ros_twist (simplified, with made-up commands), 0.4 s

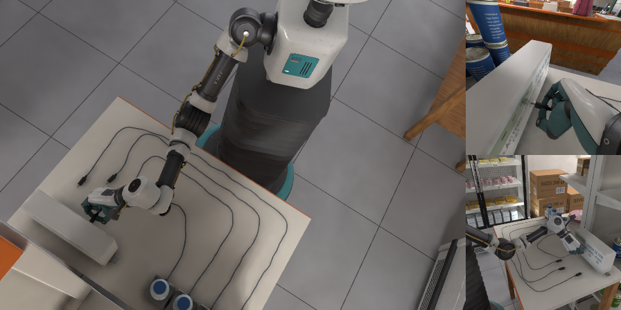R 567 -524 45, 46 -20 -86, -40 -92 0, 2, tips 17 34 106, 18 57 108, 6 45 63, -10 43 55, -22 42 50. Base. Camera 868 -268 1399, -40 9 -91, -14 98 16

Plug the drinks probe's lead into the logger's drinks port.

twist: {linear: {x: 0.014, y: -0.001, z: 0.003}, angular: {x: 0.00, y: 0.00, z: 0.00}}
gripper: {position: 0.000}
thumb: {thumb_x: 0.005, thumb_y: 0.048, thumb_z: -0.038}
index: {index_x: 0.010, index_y: -0.040, index_z: -0.038}
middle: {middle_x: 0.000, middle_y: 0.000, middle_z: 0.003}
ring: {ring_x: 0.000, ring_y: 0.000, ring_z: 0.003}
little: {little_x: -0.001, little_y: 0.000, little_z: 0.002}
cmd_vel: {linear: {x: 0.000, y: 0.000}, angular: {z: 0.000}}
